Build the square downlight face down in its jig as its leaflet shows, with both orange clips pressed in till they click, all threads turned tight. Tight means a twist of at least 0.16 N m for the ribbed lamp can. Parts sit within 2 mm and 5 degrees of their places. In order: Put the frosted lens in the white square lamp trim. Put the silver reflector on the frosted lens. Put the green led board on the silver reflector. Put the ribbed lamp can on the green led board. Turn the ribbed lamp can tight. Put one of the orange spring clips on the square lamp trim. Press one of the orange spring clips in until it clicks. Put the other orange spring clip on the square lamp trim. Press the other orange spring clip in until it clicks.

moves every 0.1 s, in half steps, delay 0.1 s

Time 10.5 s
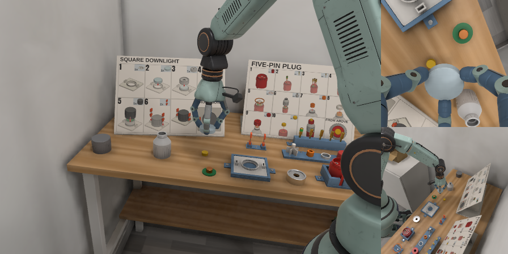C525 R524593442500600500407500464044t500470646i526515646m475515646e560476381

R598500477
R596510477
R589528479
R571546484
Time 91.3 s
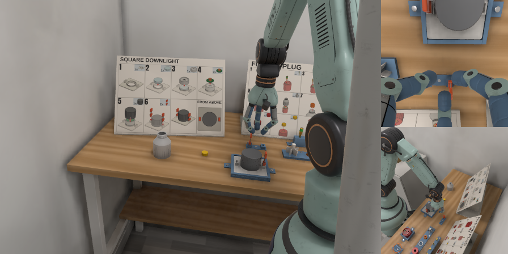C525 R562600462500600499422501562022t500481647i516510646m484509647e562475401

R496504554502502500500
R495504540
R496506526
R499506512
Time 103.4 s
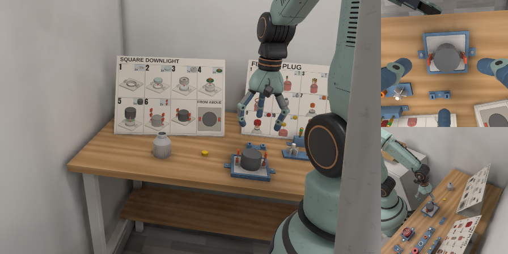C525 R555581432500600500426500567089t500447646i545526646m455526647e566466363

hold
hold
hold
hold
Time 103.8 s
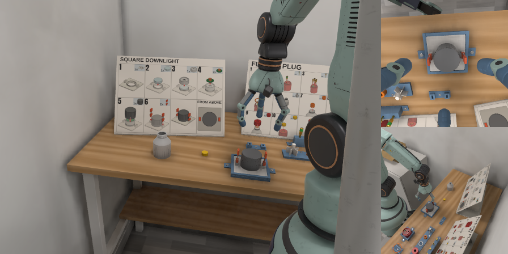C525 R555581432500600500426500567089t500447646i545526646m455526647e566466363

done
